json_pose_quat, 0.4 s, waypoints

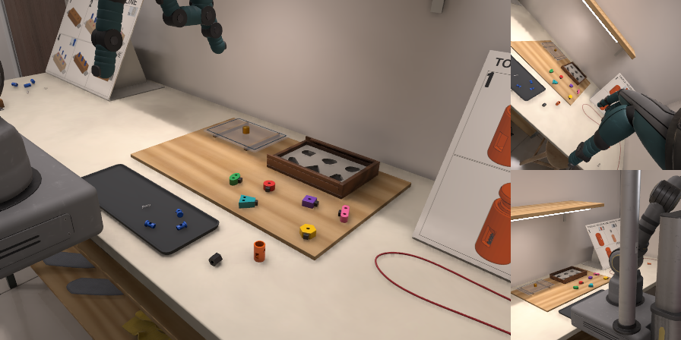R 140 -340 1094, 0 0 -100, 100 0 0, 61, tips 13 -11 103, 13 89 104, 5 37 63. Base. Camera -44 -607 1165, 64 61 -47, 70 -72 1
{"arm": {"position": [0.140, -0.340, 1.094], "rotation": [0.001, 0.707, 0.707, 0.001], "gripper": 0.061, "thumb": [0.013, -0.011, 0.103], "index": [0.013, 0.089, 0.104], "middle": [0.005, 0.037, 0.063]}, "base": [0.000, 0.000, 0.000]}

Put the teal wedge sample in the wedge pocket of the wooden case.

{"arm": {"position": [0.139, -0.340, 1.044], "thumb": [0.013, -0.010, 0.103], "index": [0.014, 0.089, 0.104], "middle": [0.005, 0.037, 0.062]}}
